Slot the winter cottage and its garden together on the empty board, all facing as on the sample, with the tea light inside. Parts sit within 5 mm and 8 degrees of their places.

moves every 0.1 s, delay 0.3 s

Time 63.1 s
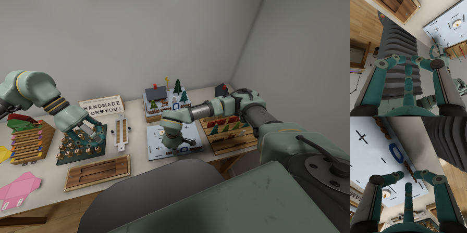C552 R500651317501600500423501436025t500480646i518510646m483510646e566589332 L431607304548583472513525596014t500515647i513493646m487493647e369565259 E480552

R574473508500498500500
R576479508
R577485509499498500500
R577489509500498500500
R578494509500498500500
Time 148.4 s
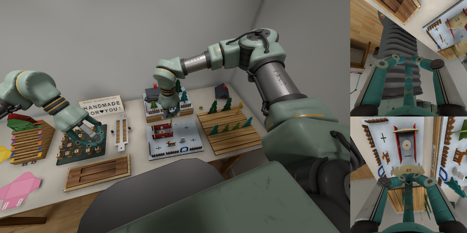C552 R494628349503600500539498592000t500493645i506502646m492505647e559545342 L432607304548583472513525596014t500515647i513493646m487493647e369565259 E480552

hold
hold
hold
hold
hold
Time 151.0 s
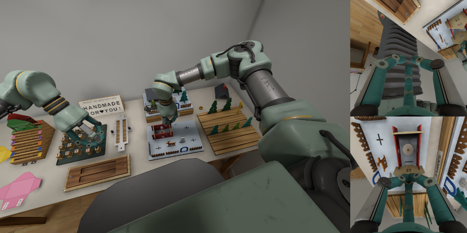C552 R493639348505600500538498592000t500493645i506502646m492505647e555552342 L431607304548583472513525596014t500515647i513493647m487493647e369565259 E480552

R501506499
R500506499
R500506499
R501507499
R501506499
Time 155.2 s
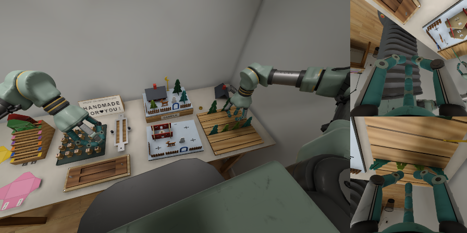C552 R582637356502600492599497485025t500480647i518510647m482511647e620552309 L431607304548583472513525596014t500515647i513493647m487493647e368565259 E480552

R503512499
hold
hold
hold
hold
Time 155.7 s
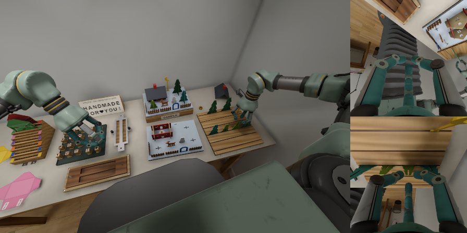C552 R591644357502600491596496473025t500480647i518510647m482511647e622555306 L431607304548583472513525596014t500515647i513493646m487493647e368565259 E480552

hold
hold
R498498498
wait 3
R499498499
hold
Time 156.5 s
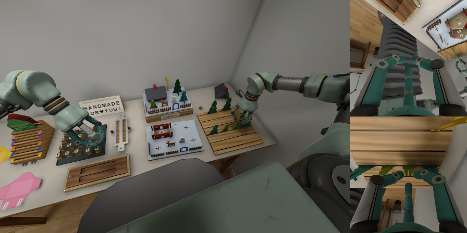C552 R591645356502600491596496473025t500480647i518510647m482511647e622555306 L431607304548583472513525596014t500515647i513493646m487493647e369565259 E480552

hold
R499505498
R500512498t500505500i496498500m504498500e494501508
R500521497t500506500i495497500m504497500e491505511
R500524497t500506500m504497500
R500522497t500506500i495497500m505497500
R500517496t500506500i495497500m505498500
R500509497t500506500i495497500m505497500
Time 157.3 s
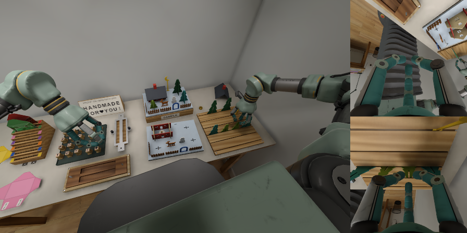C552 R591648356502600491596496473019t500483647i515509647m484509647e621555308 L431607304548583472513525596014t500515647i513493646m487493647e369565259 E480552

Rt500506500i495497500m505497500
Ri495497500m501499500
Rt500500499i495497499
Rt500509494i489494492m513492492
R499498499t500518489i479488484m523486484
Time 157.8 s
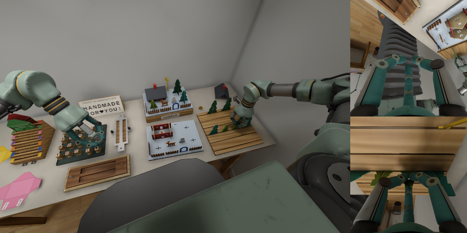C552 R591655355502600491596496473004t500492647i509505647m490506648e620558309 L431607304548583472513525596014t500515647i513493646m487493647e369565259 E480552

R499491499t500524484i473485476m530483476
R499481499t500523485
R495464498500501500500
R489450496
R477441492499501500500
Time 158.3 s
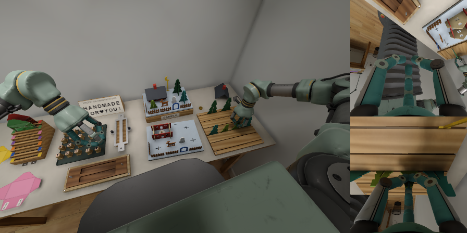C552 R591655355502600491596496473000t500494646i505503646m491505647e620558309 L431607304548583472513525596014t500515647i513493646m487493647e369565259 E480552

R465440489
R451445486498501499500
R441452484
R433461482
R430468481499501500500e470487532
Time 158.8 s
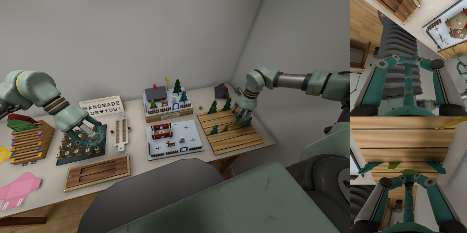C552 R585637354502600491596496472000t500494646i505503646m492506646e623552306 L431607304548583472513525596014t500515647i513493646m487493647e368565259 E480552

R428475479499501500500e465487535
R426480479498502500500
R425486478
R424491479
R424496478499501500500
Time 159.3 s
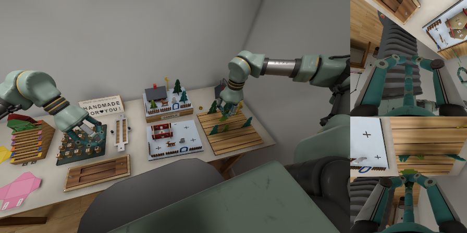C552 R559621347503599490596495471000t500494646i505503646m492506646e615547315 L431607304548583472513525596014t500515647i513493646m487493647e369565259 E480552

R424501478498501500500
R424505478
R424509479499502500500
R426515479
R427520480499502501500
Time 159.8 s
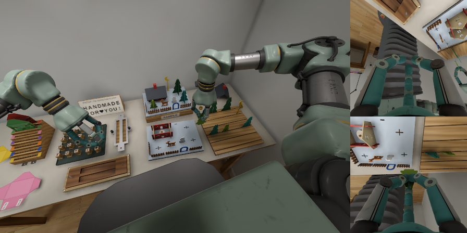C552 R528617339503599487595493470000t500494646i505503646m492505646e593545331 L431606304548583472513525596014t500515647i513493646m487493647e369564259 E480552

R430528480
R434534481499501501500
R442544483499501500500
R452551486
R467553490
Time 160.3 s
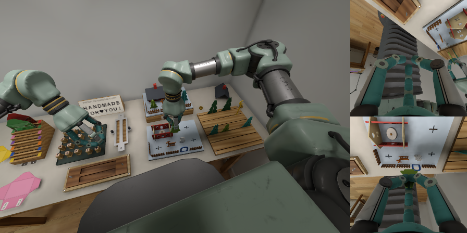C552 R497624331503599486594492468000t500494646i505503646m492505646e565552341 L431606304548583472513525596014t500515647i513493646m487493647e369564259 E480552

R481550494
R492539497500500501500
R499527498
R501514499
hold
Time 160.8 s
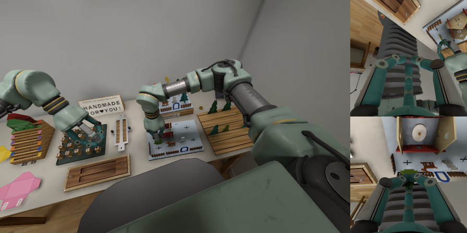C552 R478644326504599484594491467000t500494646i505503646m492505646e544567341 L432606304548583472513525596014t500515647i513493646m487493647e369564259 E480552

hold
hold
hold
hold
hold
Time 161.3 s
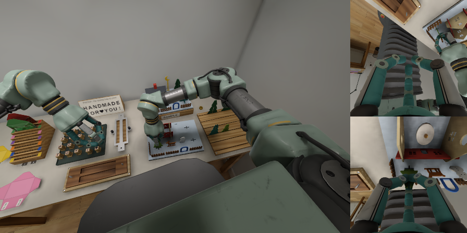C552 R478652326503599484594492467000t500494646i505503646m492506646e543572340 L431606304548583472513525596014t500515647i513493646m487493647e369564259 E480552

R503499500
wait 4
R501500499
R501502499499500500500
R501504499
R501505499
R500504500499501501500
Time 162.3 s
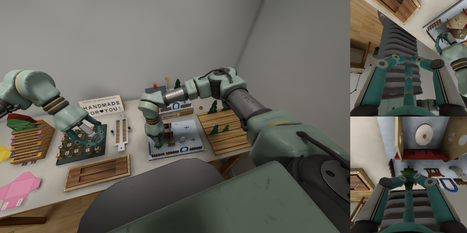C552 R478652326503599484594492467000t500494646i505503646m492506646e543572340 L431606304548583472513525596014t500515647i513493646m487493647e369564259 E480552

R500502502
R500500505
R500500506500500500500
R500500506
R500500504501499500500
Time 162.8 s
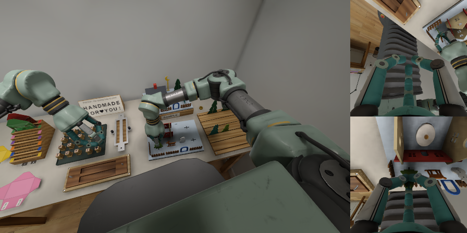C552 R478654326503598483594492467000t500494646i505503646m492506646e543573339 L432606304548583472513525596014t500515647i513493646m487493647e369564259 E480552

R501499501503500501500
R502499497504500501500
R503498494506500501500
R503499492506500501500
R503499491507500501500
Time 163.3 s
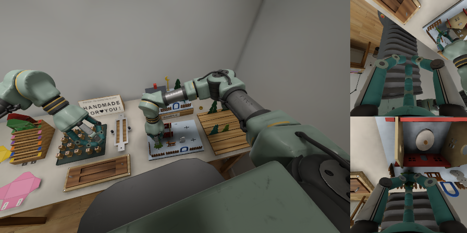C552 R477654328503598482594491467000t500494646i505503646m492505646e543573339 L431606304548583472513525596014t500515647i513493646m487493647e369564259 E480552

R503500491507500501500
R502500491507500501500
R502501493505500501500
R501501495503500501500
hold
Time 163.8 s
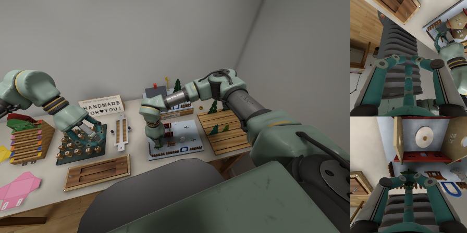C552 R478654326501600491594496466000t500494646i505503646m492505646e544573339 L431606304548583472513525596014t500515647i513493646m487493647e369564259 E480552

hold
hold
R502499498
Rt500517490i480488484m522487484
R502500498t500506497i493496496m508495496
Rt500499500i501500500m499500500
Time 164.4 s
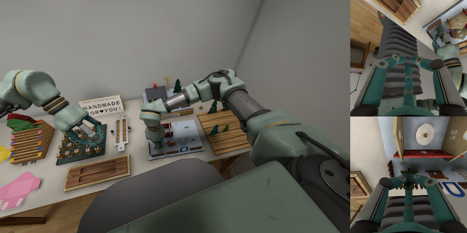C552 R478655325500600496594498466000t500494646i505503646m492505646e543573339 L431606304548583472513525596014t500515647i513493647m487493647e369564259 E480552

R501501499t500498500i502501500m499501500
Rt500497499i502502499m498501499
Rt500496499i503502499m497502499
R501498499t500488500i509506500m491505499
R501489499i509506501m491505500
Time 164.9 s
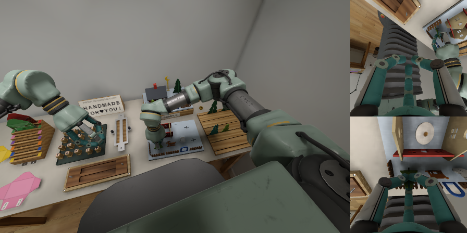C552 R478655324500600496594498466003t500492646i507504646m490507647e544574339 L431606304548583472513525596014t500515647i513493646m487493647e369564259 E480552

R503478499500502500500i507504501m495502500
R510464502501505500500m499500501
R521455505501509500500
R537452510500513499500
R553454514500516498500
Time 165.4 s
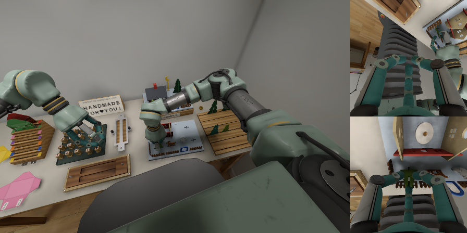C552 R478653324500600496594498466024t500480646i516510646m481511646e544572340 L431606304548583472513525596014t500515647i513493646m487493647e369564259 E480552

R565461517499518498500
R573469519499520498500
R576477520499521498500
R578482521499522498500
R578487521500522498500
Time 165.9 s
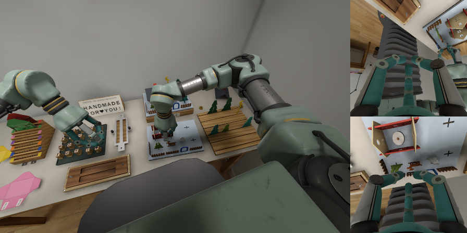C552 R493635329501600497586497449025t500480646i517510646m482511647e561560341 L432606304548583472513525596014t500515647i513493646m487493647e369564259 E480552

R579491521499522498500
R579495521499522498500
R579499521499522498500
R579503521499522498500
R578508521499521498500
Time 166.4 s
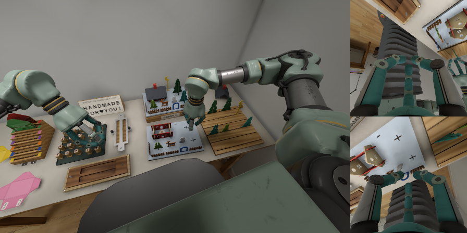C552 R525628337502600495567495426025t500480646i517510646m482511647e592555332 L431606304548583472513525596014t500515647i513493646m487493647e369564259 E480552

R576514521499520498500e536499467
R571520519499518498500
R559526515499515498500
R545530511500512498500
R527529506500508499500
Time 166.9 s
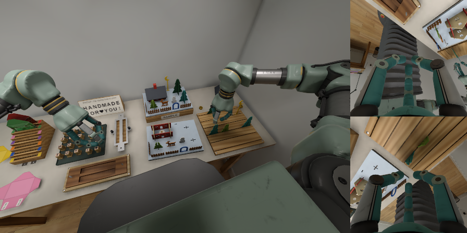C552 R557631346502600492541492409025t500480646i517510646m482511647e614554315 L431606304548583472513525596014t500515647i513493646m487493647e369564259 E480552

R512525503
R503515500
hold
hold
hold
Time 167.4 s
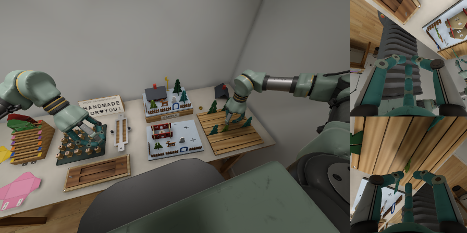C552 R575642351502600491525491404025t500480646i517510646m482511647e619557310 L431607304548583472513525596014t500515647i513493646m487493647e368565259 E480552

hold
R500499499
R499503499500501500500t500504500i496498500m505497499
R499510498
R498515496t500504500i496498500
R499517496t500504500i496498500m504498500
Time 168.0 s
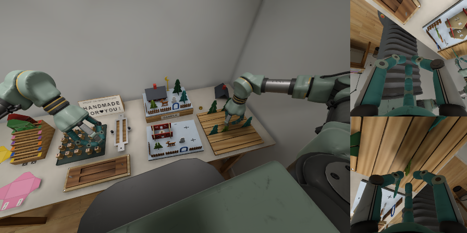C552 R575645351502600491525491404025t500480646i517510646m482511647e619557310 L431607304548583472513525596014t500515647i513493646m487493647e369565259 E480552

R499513497t500504500i496498500m503498500
R500507498t500504500i496497500m503498500
Rt500504500i496497500m504498500
Rt500504500i496497500m504498500
Rt500504500i499500500m504498500
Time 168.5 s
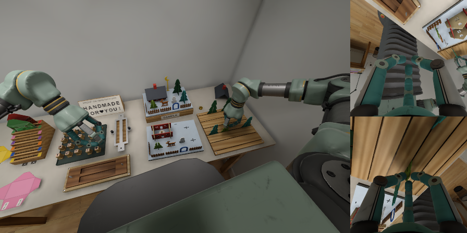C552 R575651350502600491524491403011t500487646i511507647m488507646e618560311 L431607304548583472513525596014t500515647i513493646m487493647e369565259 E480552

Rt500501499i497498498m501499499
R499495499t500504498i494496496m504496497
R499489499
R499476499500499500500t500505498
R498462498500496500500i497496498
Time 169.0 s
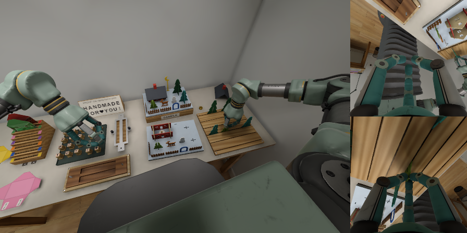C552 R575651350502600491524491403005t500489647i508506647m492506647e618560311 L431607304548583472513525596014t500515647i513493646m487493647e369565259 E480552

R491450496501491500500
R480444492501486500500t500504498i495496498m504497498
R465444488502480500500
R451448485502475500500
R439456482502471501500e474483529 Le501500502
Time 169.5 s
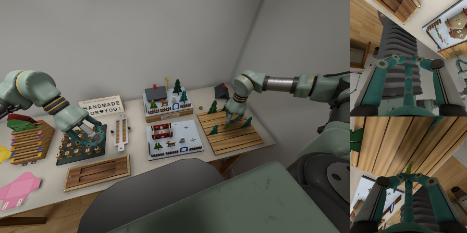C552 R573639350502600492529491405003t500489647i507505646m492505646e620557309 L431607304548583472513525596014t500515647i513493646m487493647e369565259 E480552

R431464479501469501500
R427472477501468501500
R425478476501467501500
R423484476502466502500
R423488476501466503500
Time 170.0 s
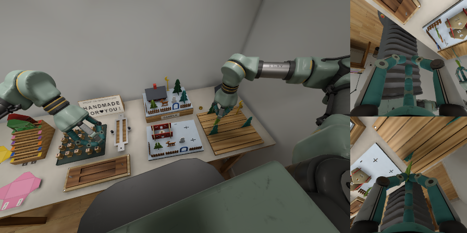C552 R551620344504600496562494422002t500489647i506504646m493505646e614550316 L431607304548583472513525596014t500515647i513493646m487493647e369565259 E480552

R422493476501466503500
R422497476501466503500
R422502476501467503500
R423507477500468503500
R426513477500470503500
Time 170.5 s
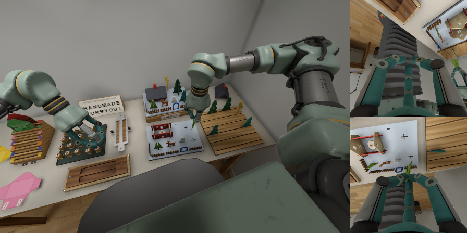C552 R523615336503600499589497455002t500489647i506504646m493505646e591546332 L431607304548583472513525596014t500515647i513493646m487493647e369565259 E480552

R430519478500472503500
R442526482500476503500
R458530487500481502500
R475531492500487502500
R489526495
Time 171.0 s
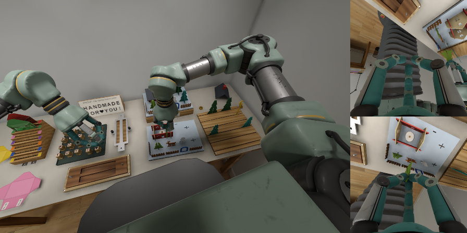C552 R489620326499600500600501503002t500489647i506504646m493505646e560548342 L431607304548583472513525596014t500515647i513493646m487493647e369565259 E480552

R497518498
R501509499
hold
hold
hold
